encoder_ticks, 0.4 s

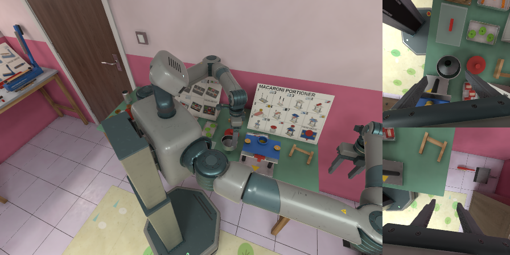R joints 92 64 -86 93 -89 94 -6, 609 -468 197, 0 0 -100, 57 -82 0, 63. L joints 89 13 -88 126 90 -93 -104, 408 -12 168, 0 -1 -100, 61 79 0, 112. Torso joints 702. Base. Camera -127 -495 987, 34 60 -73, 83 -56 -7
3090,2780,1067,3110,1036,3121,1981,63,3064,2195,1052,3482,3073,994,859,112,702,0,0,2048

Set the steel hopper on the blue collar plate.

3090,2780,1067,3110,1036,3120,1980,63,3026,2223,1017,3508,3020,1005,857,112,702,0,0,2048
